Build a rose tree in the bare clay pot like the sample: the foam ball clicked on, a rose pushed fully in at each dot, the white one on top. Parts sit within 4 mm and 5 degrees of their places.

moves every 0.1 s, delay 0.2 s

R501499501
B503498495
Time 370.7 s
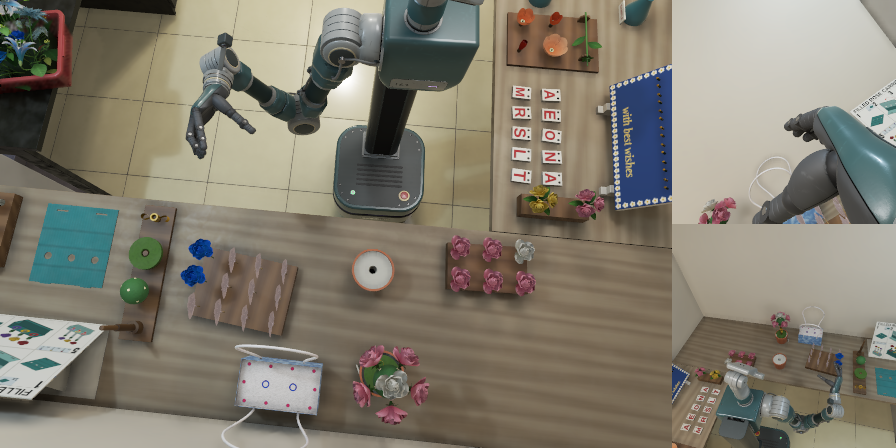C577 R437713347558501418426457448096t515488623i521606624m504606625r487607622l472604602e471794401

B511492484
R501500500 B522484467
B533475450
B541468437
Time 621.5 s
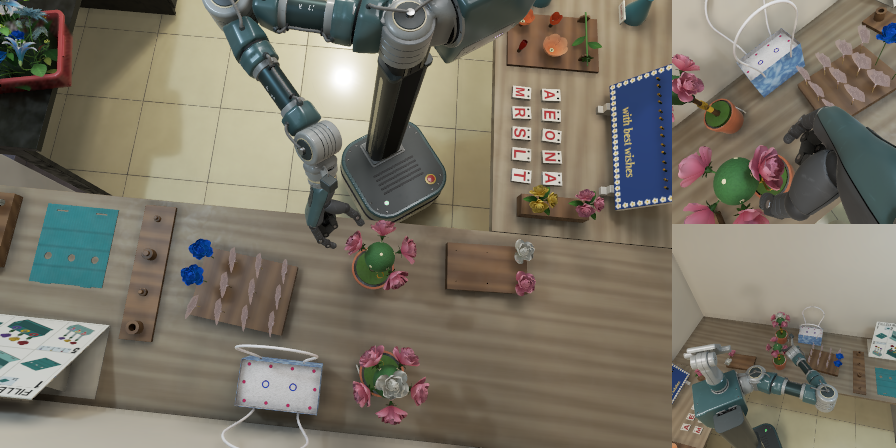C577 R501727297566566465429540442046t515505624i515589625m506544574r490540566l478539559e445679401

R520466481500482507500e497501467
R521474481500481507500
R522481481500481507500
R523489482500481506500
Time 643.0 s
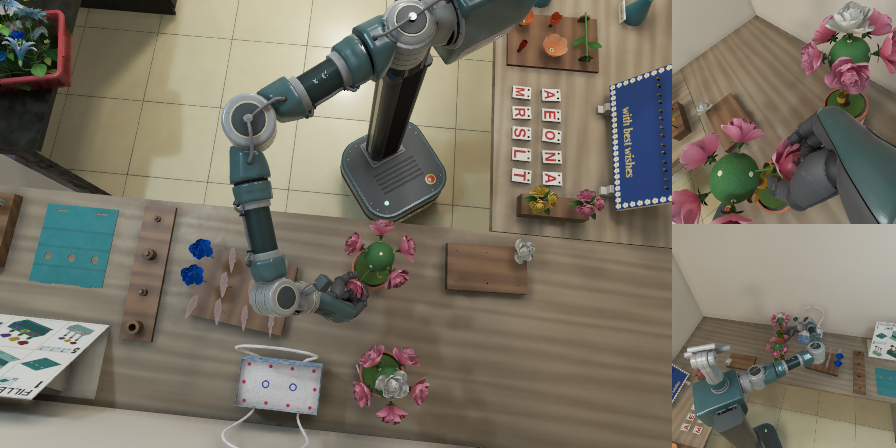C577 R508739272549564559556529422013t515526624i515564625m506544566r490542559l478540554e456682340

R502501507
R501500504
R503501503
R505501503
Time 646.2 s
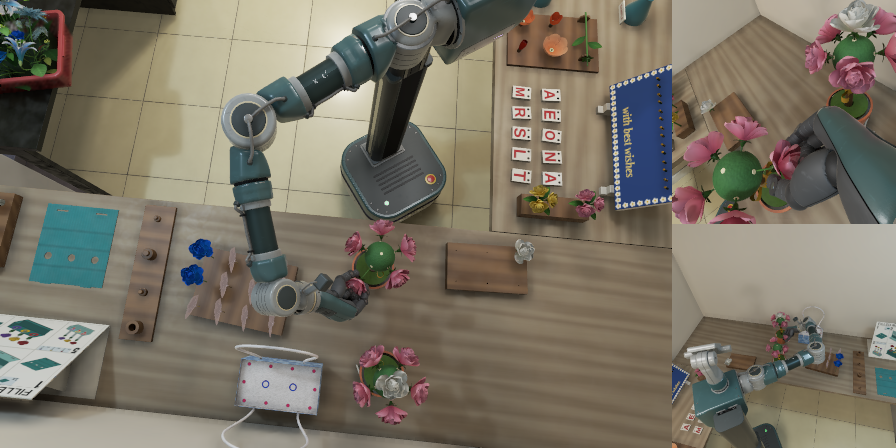C577 R508739273549562561558529424012t515527624i515563625m506544565r490542558l478541553e457682340

hold
hold
R502500503499500500500t500504499i500497499m500500501r500500501l500499501
R503500504
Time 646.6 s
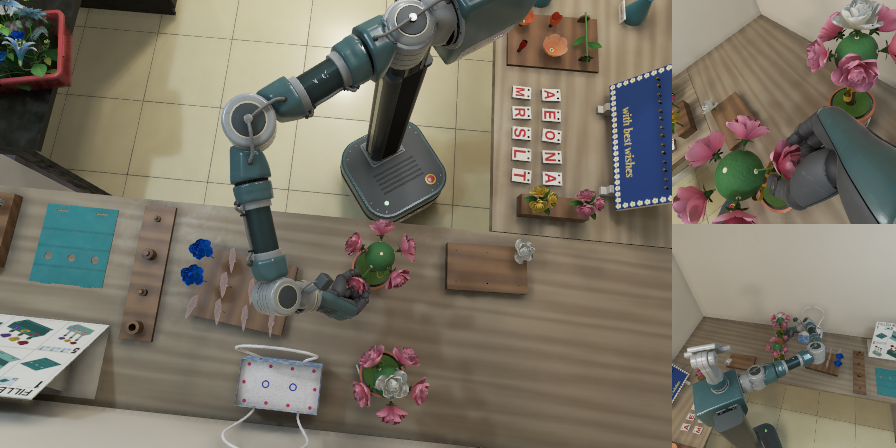C577 R508739273549562561558529424012t515527624i515563625m506544565r490542558l479541553e456682340

R502500504
Rm500500501
hold
hold
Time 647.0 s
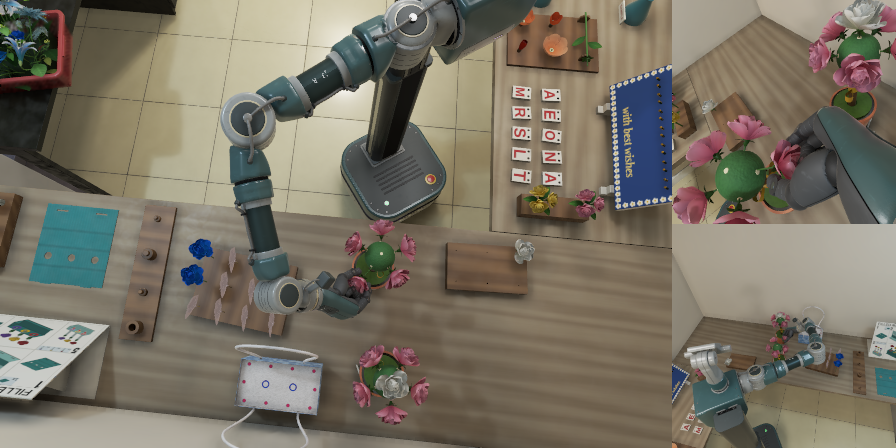C577 R509740274549563560558528423011t515527624i515564625m506544566r490542559l478540554e456682341

R501500504500501500500
R502501505
R501500505499501500500i501496499
R501500503
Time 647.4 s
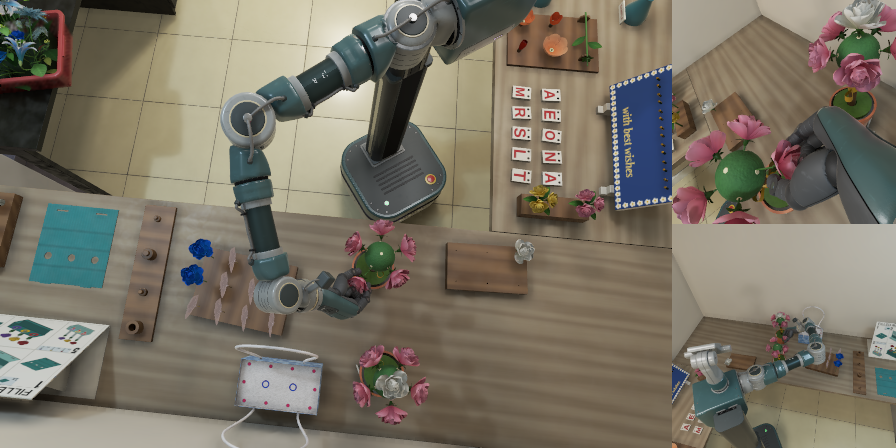C577 R509740274550563560557528423011t515527624i515564625m506544566r490542559l478540554e456682342

hold
hold
hold
hold
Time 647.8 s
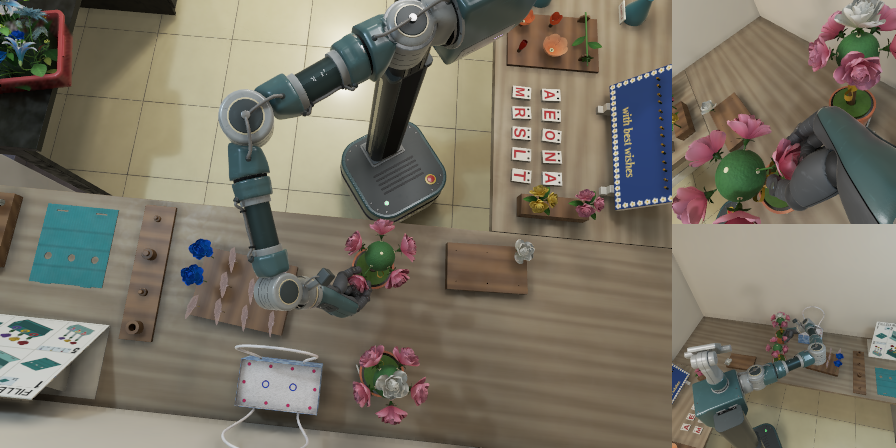C577 R509740275550563559557528422013t516526624i516564625m506544566r490542559l478540554e455682342

hold
hold
hold
R502499503499500501500
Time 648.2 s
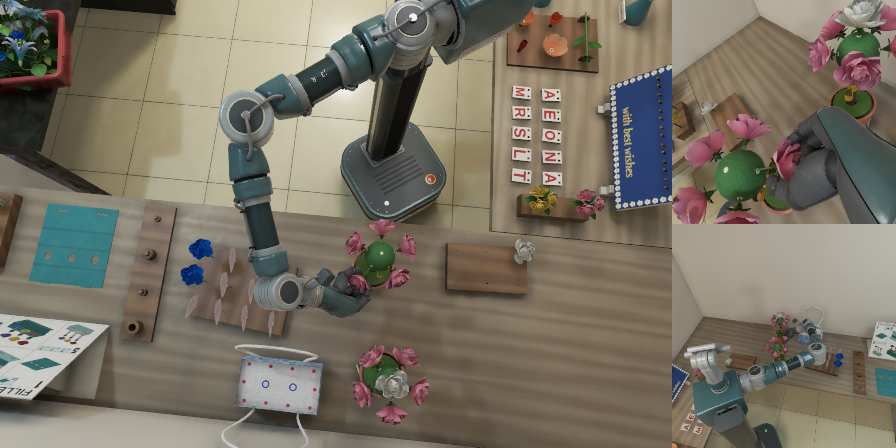C577 R509740275550563559557528422013t516526624i516564625m506544566r490542559l478540554e455682342

R504499504498499502500
R503499504498499502500
R502499503
hold
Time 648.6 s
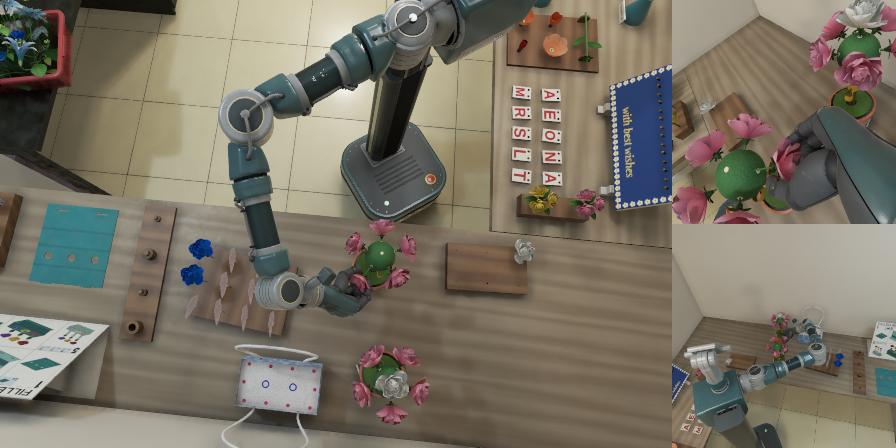C577 R510740275548565559557528423013t516526624i516564625m506544565r490542559l478540554e455682343

hold
hold
R501498503
R502497503501501499500
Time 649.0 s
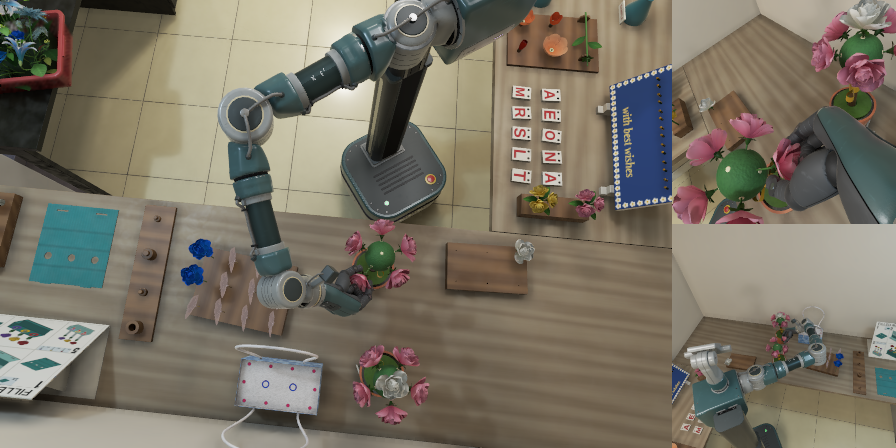C577 R510740275548565559557528423013t516526624i516564625m506544566r490542559l478540554e455682343

R502497503
R503497504
R503498505
R504500506
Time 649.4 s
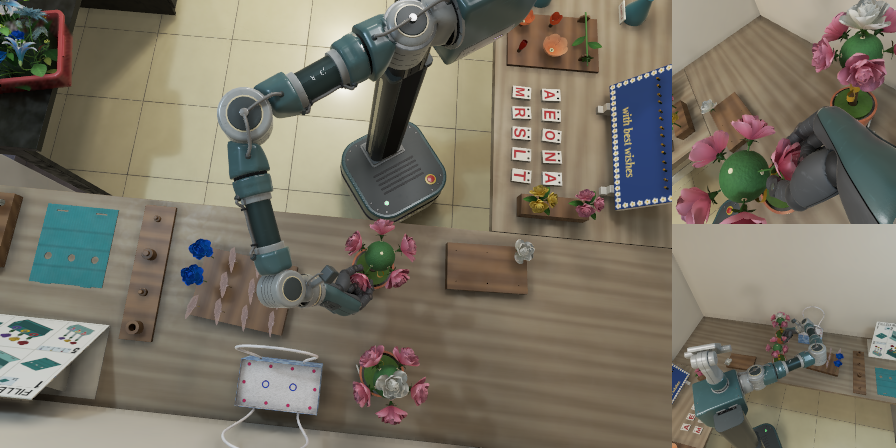C577 R511739276550564559556528422014t515525624i516564625m506544566r490542559l478540554e455682343

hold
hold
Ri500496499
hold
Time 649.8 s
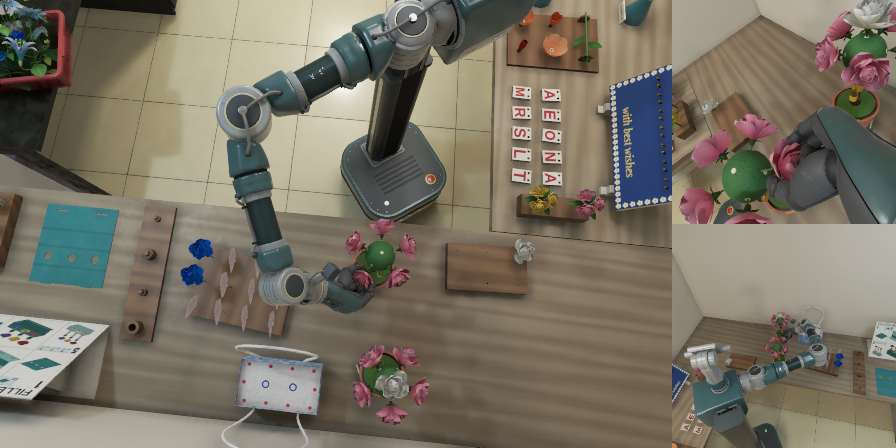C577 R511739277549564559556528422014t515525624i516565625m506544565r490542559l478540554e454682344

hold
Rt500503500i500498500
R501499502t501500500i501500500m500500501
Rt500499500i500501500m500501500
Rt500498500i500501500m500500499
Rt500498500i500502500m500500499
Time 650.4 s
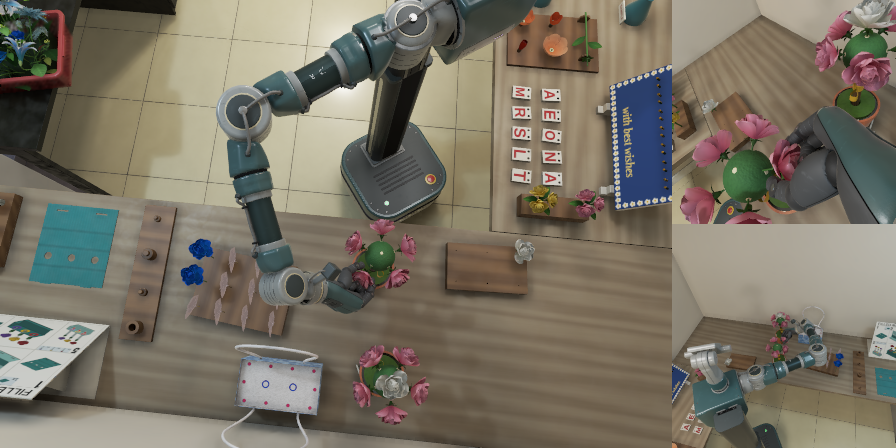C577 R511739277549564559556528422016t515524624i516566625m506544566r490542559l478540554e454682344

Rt500497500i500503500m500499500
Rt500492500i500510500m500500502r500500502l500500502
Rt500490500i499512500m500500503l501498503
Rt500493500m500500509
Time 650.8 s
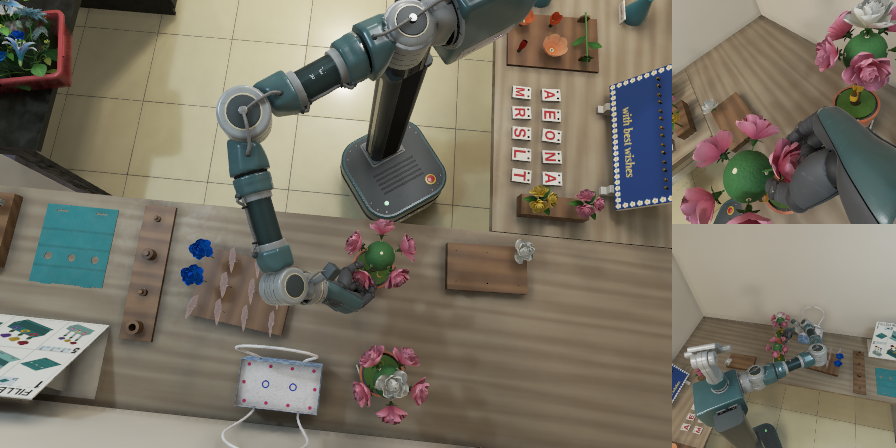C577 R511739277549564559556528422022t515520624i516570625m506544565r490542560l478540554e454682344

Rm500500509r500500502l501499503
Ri500502500m499500509
Rm499500507r500500502
Rr500500502l500500501
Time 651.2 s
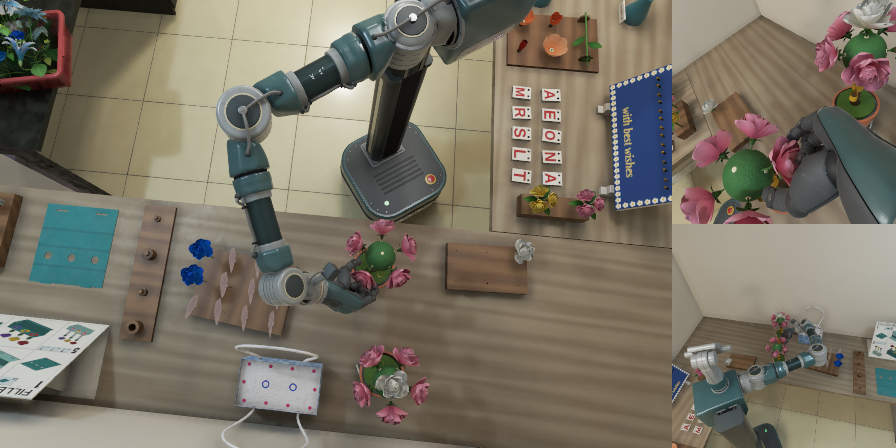C577 R511739277549564559556528422033t515513624i515580625m506544575r490542563l479538558e454682344

R501499502
R500499501r500499501l500501501
Rm500501500r500499501
R500499501
R500499501m501501499r500499501
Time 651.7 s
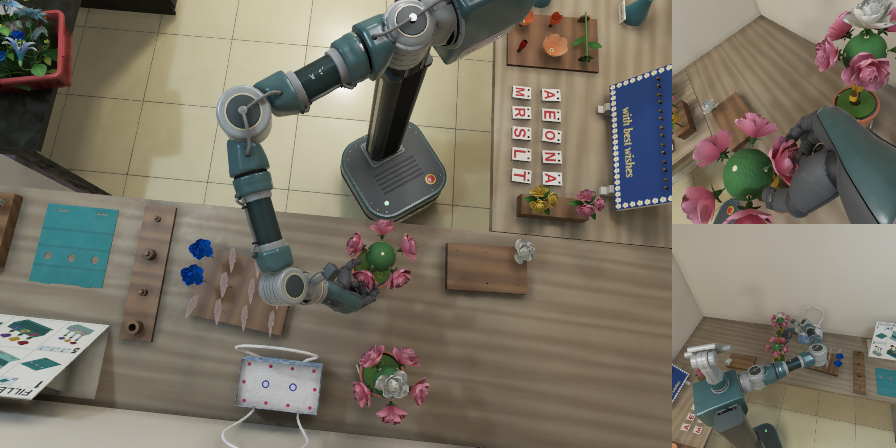C577 R511739276549564559556528422034t515513624i515581625m506543578r490541565l479539559e454682344

Rm501500499
R500498501m500500498
R499498501m500499497
R499498500
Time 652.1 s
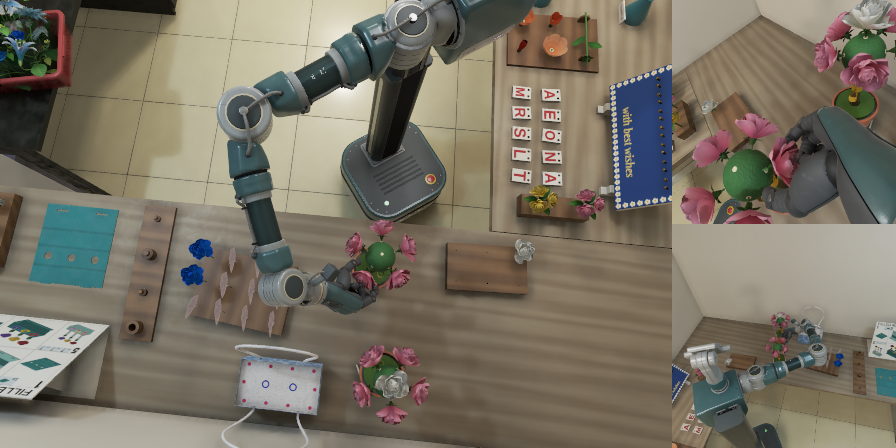C577 R511739276549564559557528422034t515513624i515581625m506544577r490540566l479539560e454682344

hold
hold
R500499501
hold
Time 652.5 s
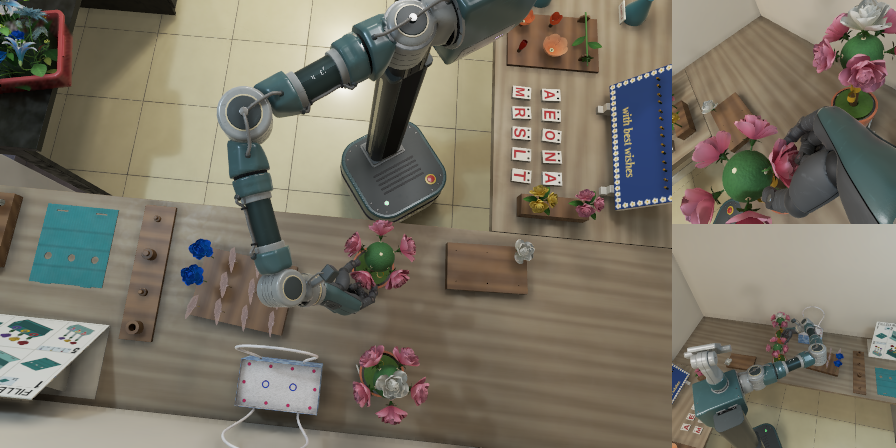C577 R511739276549564559556528422034t515513624i515581625m506543574r490540566l479539560e455682343

R500499501
R500499501
hold
hold
hold
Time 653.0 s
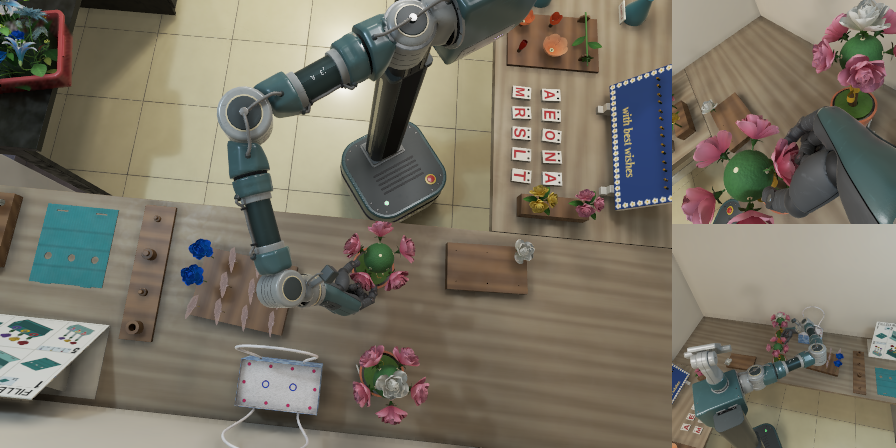C577 R510739275549564559556528422034t515513624i515581625m506543574r490540566l479539560e455682343

R500498501t500498500i500502500
R499498500500499500500
R499500498502496500500
R499502498505493499500
R500503498507491498500
R500503498506491498500
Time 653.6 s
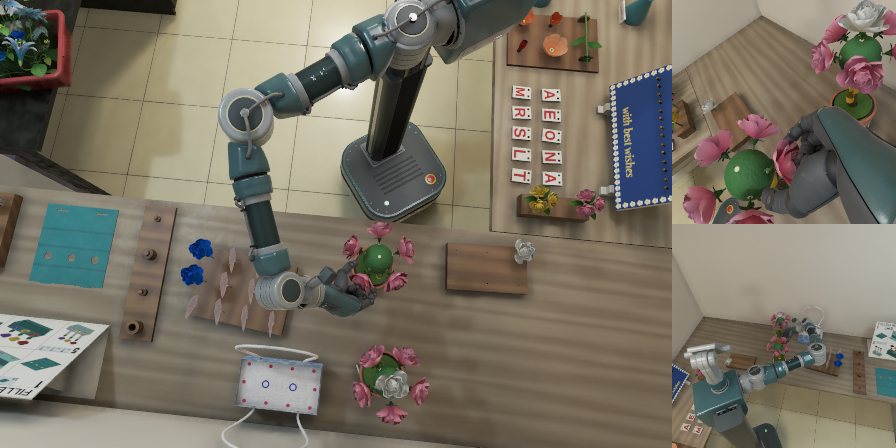C577 R510739274547562563560530426036t515512624i515582625m506543574r490540566l479539560e457683339

R501502501504494499500
R502501503
hold
R501499503
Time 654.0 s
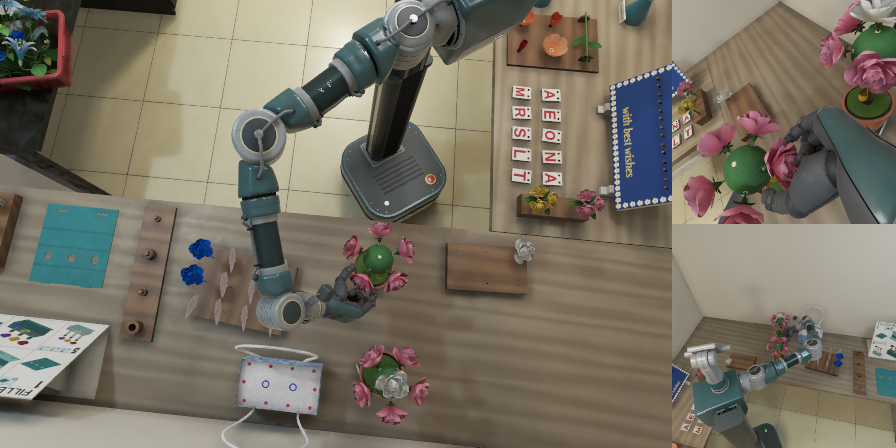C577 R509740274542557571567533433036t515512624i515582625m506543574r490540566l479539560e461684334

hold
hold
Rt500503500i500497500
R500500501t500505500i500495500
Rt500505500i500495500
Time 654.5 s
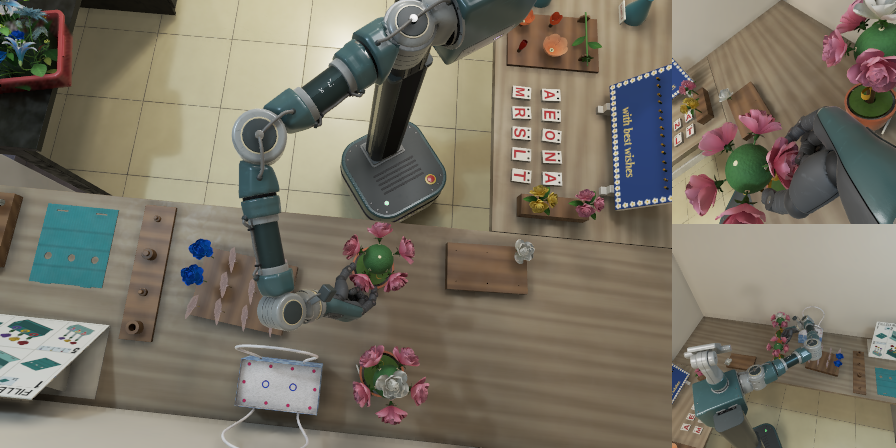C577 R510740274542557571567533433036t515512624i515582625m506543574r490540566l479539560e461684334

R501500501t500504500i500495500
Rt500504500i500495500
Ri500495500
Rt500504500i500495500
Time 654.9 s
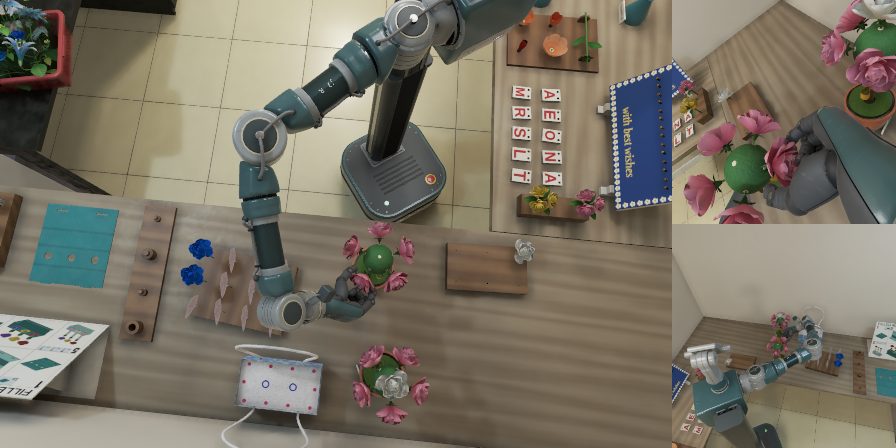C577 R510740274542557571567533433026t515518624i515574625m506543574r490540566l479539560e461684334

R501500503t500504500i500498500
Rt500502500i500498500
Rt501505499i501494499m500500497r500500498l500500498
Rr500500497
Rt500506499i500493499m500500497r500500497l501500497
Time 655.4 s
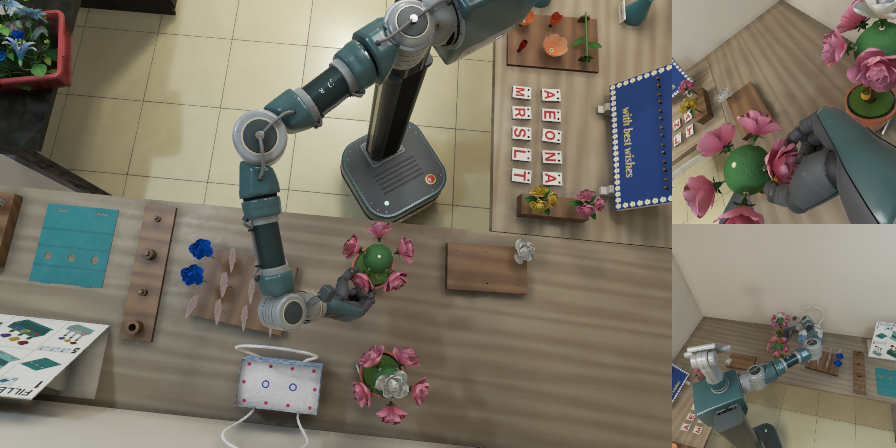C577 R510741274542557571567533433023t515520624i515572625m506543573r490540566l479539559e461684334

Ri500493499m500500497r500500497
Rt500506499m500500497r500500497l501500498
Rt500507499m500500497r500500497l500500498
Ri501494499m500500497l500500498
Rm500500497r500501498l500501498
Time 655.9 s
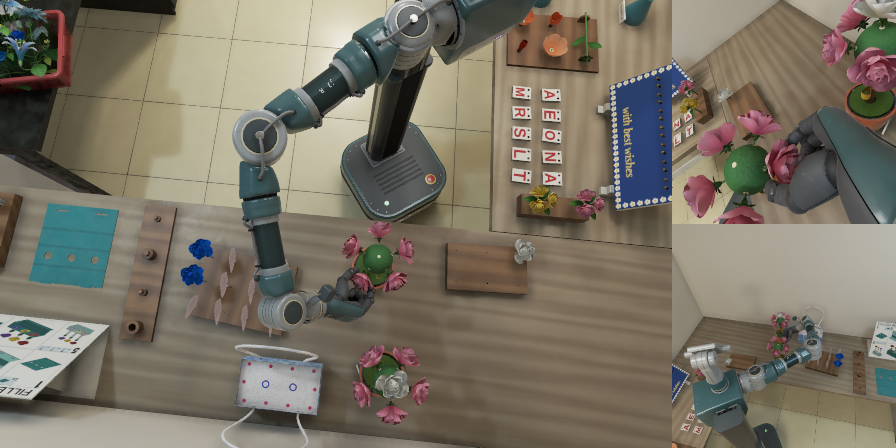C577 R510741274542557571567533433020t515521624i515570625m507543568r490540560l479539555e461684334

Rt501507499i501493499m500501498l500501498
hold
Rm500501499r499501499l500501499
hold
hold
Rt500507499r500501499
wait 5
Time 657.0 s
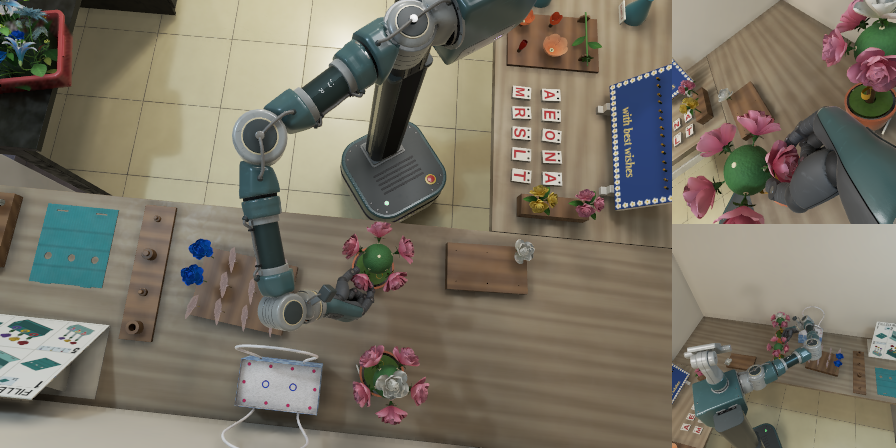C577 R510741274542557571567533433018t515523624i515569625m507545565r490542558l478541552e461684334

hold
R500499501
R499499500
R498498498
R497497496t501506499i501493499
R496497495
R496497496
